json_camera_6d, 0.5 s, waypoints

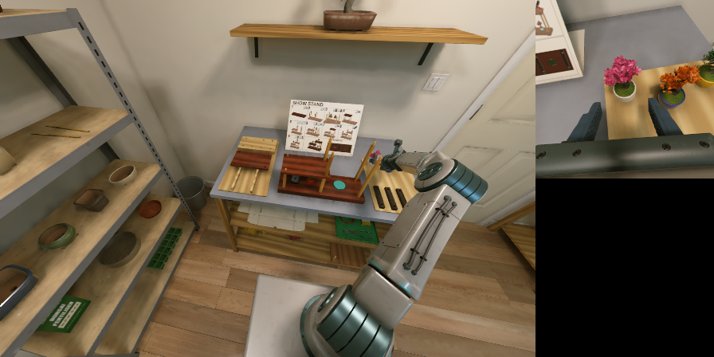R 593 -89 954, 20 -7 98, 96 20 -18, 64. Base. Camera 721, 0 -69 -73
{"arm": {"position": [0.593, -0.089, 0.954], "rotation": [0.183, -0.977, -0.107, 0.963, 0.200, -0.180], "gripper": 0.064}, "base": [0.000, 0.000, 0.000]}

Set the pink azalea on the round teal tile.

{"arm": {"position": [0.609, -0.090, 1.038], "rotation": [0.159, -0.979, -0.128, 0.969, 0.180, -0.169], "gripper": 0.064}, "base": [0.000, 0.000, 0.000]}
